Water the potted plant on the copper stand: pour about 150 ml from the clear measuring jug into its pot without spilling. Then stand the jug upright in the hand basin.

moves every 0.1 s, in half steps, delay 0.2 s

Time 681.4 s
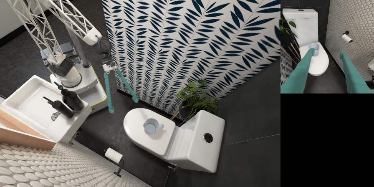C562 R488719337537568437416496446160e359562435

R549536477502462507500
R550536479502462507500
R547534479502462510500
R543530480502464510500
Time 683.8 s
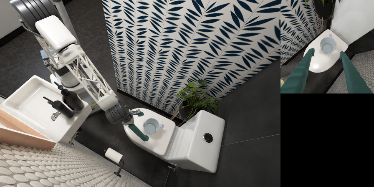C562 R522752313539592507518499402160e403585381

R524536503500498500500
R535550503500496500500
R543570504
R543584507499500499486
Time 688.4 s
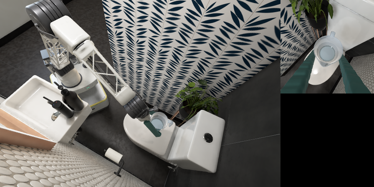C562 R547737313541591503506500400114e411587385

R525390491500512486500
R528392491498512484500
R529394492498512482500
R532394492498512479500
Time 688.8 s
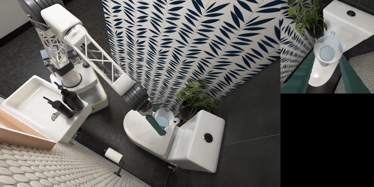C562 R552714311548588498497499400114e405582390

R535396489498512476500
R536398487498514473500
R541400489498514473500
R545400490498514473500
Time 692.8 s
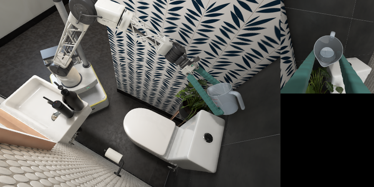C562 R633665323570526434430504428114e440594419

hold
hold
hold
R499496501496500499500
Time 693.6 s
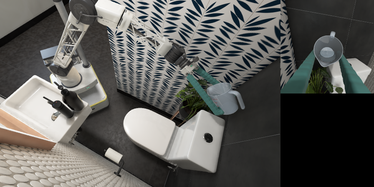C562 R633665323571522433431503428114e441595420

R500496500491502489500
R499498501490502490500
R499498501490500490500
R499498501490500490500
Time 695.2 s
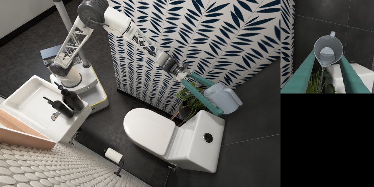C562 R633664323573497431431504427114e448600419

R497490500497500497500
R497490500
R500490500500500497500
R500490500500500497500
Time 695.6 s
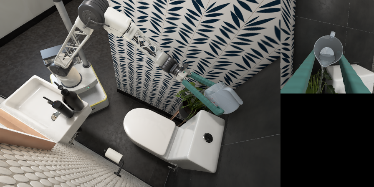C562 R632662323573495431431503427114e449600419

R499490501497500497500
R497490500
R497490500497500497500
R499490501
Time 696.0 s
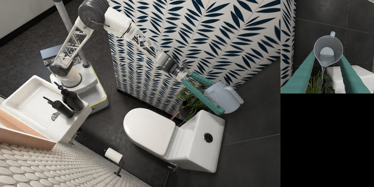C562 R632661323572493431432504427114e449601419

R500490500499500499500
R500488500499500499500
R497490500497500497500
R497488500
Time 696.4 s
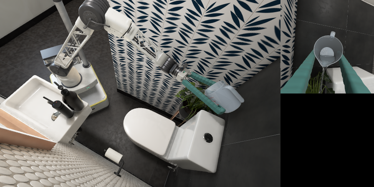C562 R632659323572491432432504427114e449601419

R497488500497500497500
R499486501
R500486500498500496500
R499484501
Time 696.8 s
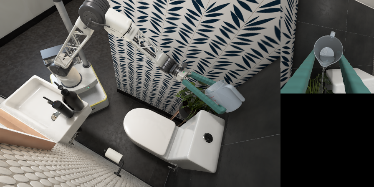C562 R632657323572488432432504427114e449601418

R499486501497500497500
R497484500
R499490499497500497500
R499504499501500501500
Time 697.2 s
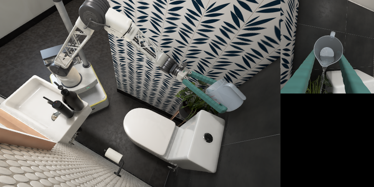C562 R632654324572486432432504427114e449601418

R501526499506500505500
R503544497510500512500
R503554497515500516500
R503540497518500519500
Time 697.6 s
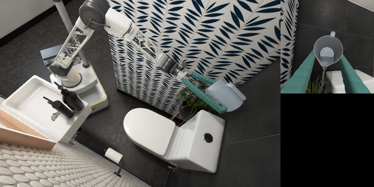C562 R632657323572488432432504427114e449601418

R501520496519500521500
R500506497519500521500
R499498501516500518500
R499496501512500511500
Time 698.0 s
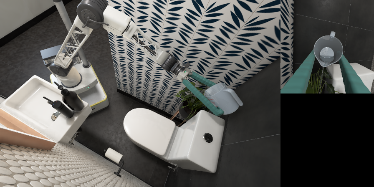C562 R633665322572506431431503428114e445598419

R499498501507500507500
R500500500
hold
hold
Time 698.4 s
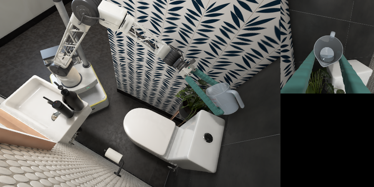C562 R633665323571516432430503428114e442596420

hold
hold
hold
R490496499503500500500
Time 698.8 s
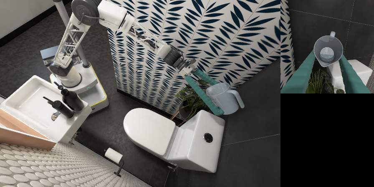C562 R633665323571516432430503428114e443596420

R477492498504502501500
R455482499509504505500
R436478498513506507500
R415472500517510508500
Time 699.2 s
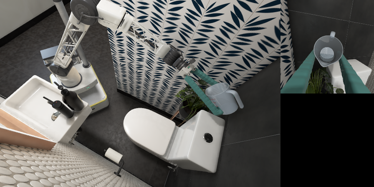C562 R630664322571518431430504429114e438593420

R401470500517512511500
R393470506519512512500
R391474508522512512500
R391478511522514512500
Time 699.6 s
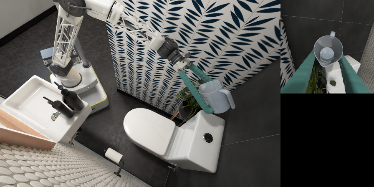C562 R611658323565529430425508434114e422583424

R391482511522514512500
R390488512522514515500
R390490512522514515500
R389494514525514515500
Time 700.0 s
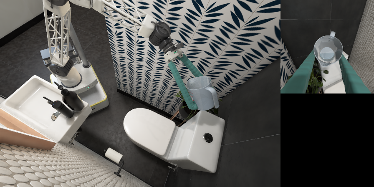C562 R589654325557543430419512442114e406574427

R390496515525514515500
R392498516523512516500
R392498519523512516500
R392498522522512515500
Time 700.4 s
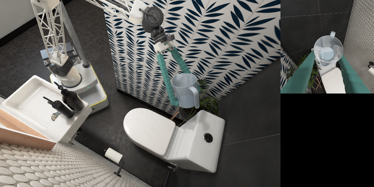C562 R566653328546559434414513451114e392569429

R392496525523512513500
R392496528523512513500
R394496532522512515500
R394494535520510513500
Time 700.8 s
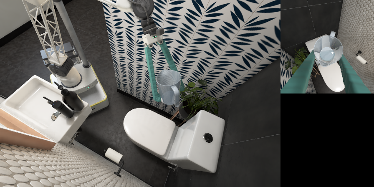C562 R543653332536573441409512459114e380566430

R395496536520510513500
R392492539520510511500
R395494539517510511500
R395490539516510509500
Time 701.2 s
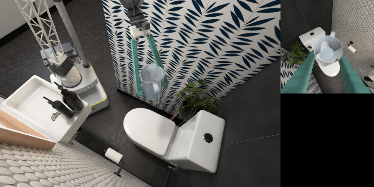C562 R521652340527583450406510467114e369563433

R395490539514510508500
R395488542514510508500
R395488544513510507500
R397488543510512507500
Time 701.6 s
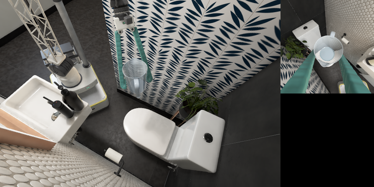C562 R499650348520588458404510474114e354561437

R395488544510512507500
R400486546509510505500
R398486547510510504500
R398486547509510503500
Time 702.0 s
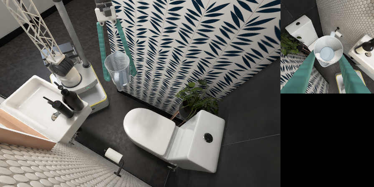C562 R477648358515592463402509481114e338561443

R398488547507510504500
R398488544507512504500
R397490540507512504500
R394490535506512503500
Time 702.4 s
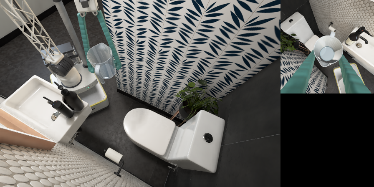C562 R456645368513593466401509489114e321562449

R392492530504512504500
R390494523502512504500
R387498515502514504500
R387500507502514504500
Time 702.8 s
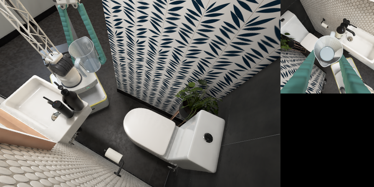C562 R434644375510594468401509497114e303565457

R388502499500514506500
R389506490499516507500
R390510480497516506500
R397514472496516507500
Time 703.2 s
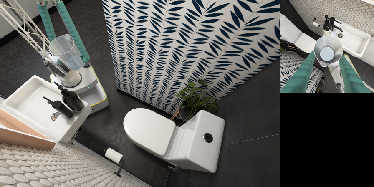C562 R410644376506595469401509506114e290570469

R404518465495518509500
R411522458495516509500
R418524453495514509500
R425526449492514509500
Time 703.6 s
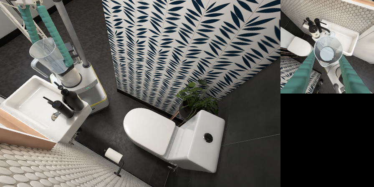C562 R389648370501595468402507517114e290573484

R430532446492514509500
R434534441493514507500
R437542436495514509500
R440548433493514510500
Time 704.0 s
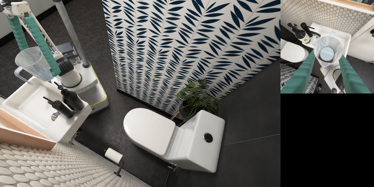C562 R374654359495594466403504526114e298573494

R450550439495512509500
R461546448496510507500
R475534460
R485522475
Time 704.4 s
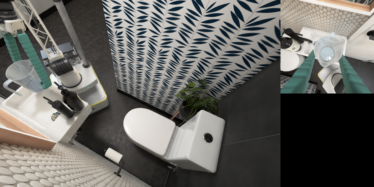C562 R363664347489593465406501534114e309571493

R494510489497502503500
hold
hold
hold
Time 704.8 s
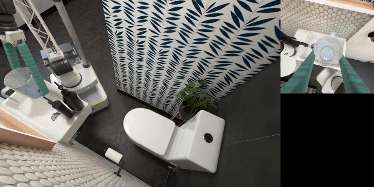C562 R360669342485592464407499536114e311570491

R499498499
R499500499499500499500
R500506497
R500516497
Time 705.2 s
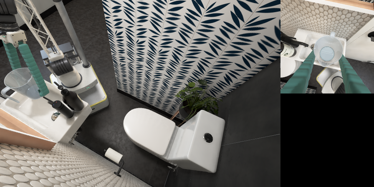C562 R360669342485592464407500536114e311570492

R501536490500498500500
R501552482
R500566486500498500500
R500570494
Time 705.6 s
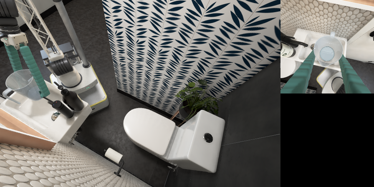C562 R360674340486592463407500536114e313570491

R500562500
R500552503
R500540503
R500530500
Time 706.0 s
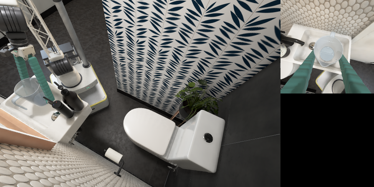C562 R360688339486592463406500535114e314569489

R500522500
R500516500
R500508500
hold
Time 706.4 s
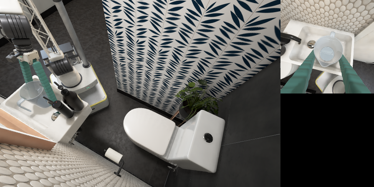C562 R360695339486592463406500535114e315568488

hold
hold
hold
R501502501
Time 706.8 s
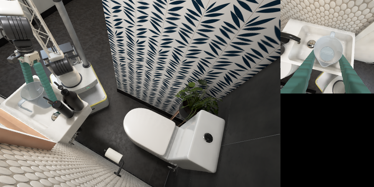C562 R360696339486592463406500535114e315568488

hold
hold
hold
R500498500
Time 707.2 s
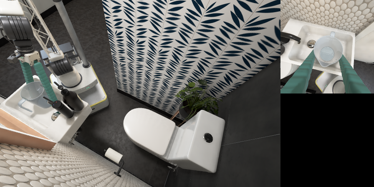C562 R360696339486592464406500535114e315568487

hold
hold
hold
R500500500500500500523
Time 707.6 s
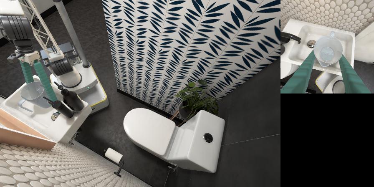C562 R360696339486592463406500535114e315568488

hold
hold
hold
hold
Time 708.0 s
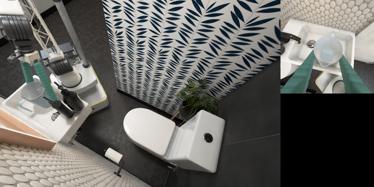C562 R360696339486592463406500535117e315568487

hold
hold
hold
R500498500
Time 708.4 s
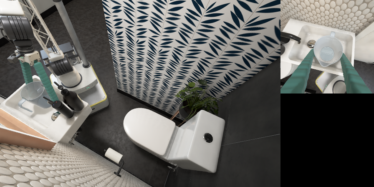C562 R360696339486592463406500535137e315568488

R500492503
R502480504
R502460507
R505440510
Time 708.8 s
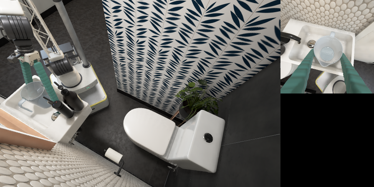C562 R360694339486592463406500535137e314569488

R505420515
R508406518
R508402518
R506406517
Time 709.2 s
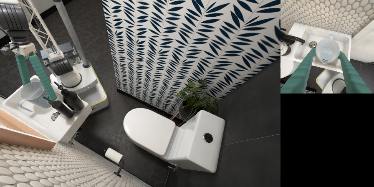C562 R361680342487592463406500535137e310570492

R505420515
R503438511
R503460506
R502476504
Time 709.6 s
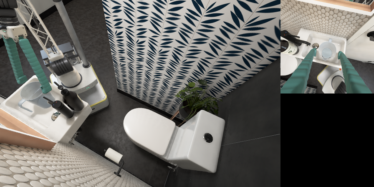C562 R362662346487592463406501535137e307571493

R501490501
hold
hold
hold
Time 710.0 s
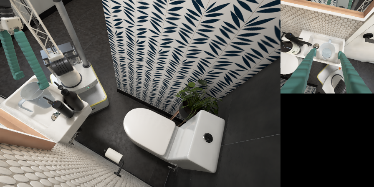C562 R363657346487592463406500535137e307571492

hold
hold
hold
hold
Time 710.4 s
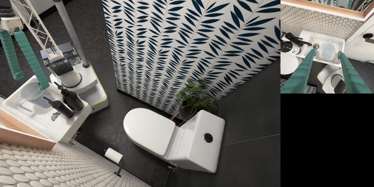C562 R363657346486592463406500535137e307571492

hold
hold
hold
hold
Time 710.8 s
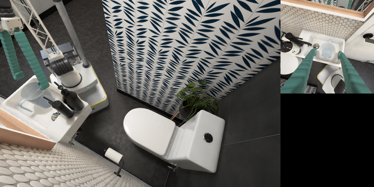C562 R363657346486592463406500535137e307571492

hold
hold
hold
hold
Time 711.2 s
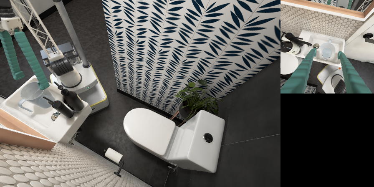C562 R363657346486592463406500535137e307571492

hold
hold
